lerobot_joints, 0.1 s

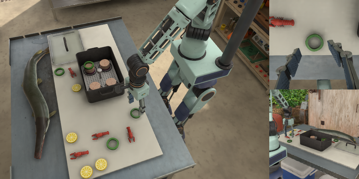R joints -55 28 -34 117 23 41 -8, 410 189 87, 0 0 -100, 25 -97 0, 71. Torso joints 429. Base. Camera 608 697 957, -21 -56 -81, -94 33 1
{"j1.pos": -55.0, "j2.pos": 28.0, "j3.pos": -34.1, "j4.pos": 117.2, "j5.pos": 23.5, "j6.pos": 41.2, "j7.pos": -8.4, "grip.pos": 51, "t1.pos": 428.9, "forward.pos": 0.0, "left.pos": 0.0, "turn_left.pos": 0.0}

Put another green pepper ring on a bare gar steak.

{"j1.pos": -54.9, "j2.pos": 28.0, "j3.pos": -34.1, "j4.pos": 117.2, "j5.pos": 23.5, "j6.pos": 41.2, "j7.pos": -8.5, "grip.pos": 51, "t1.pos": 428.9, "forward.pos": 0.0, "left.pos": -0.1, "turn_left.pos": 0.0}
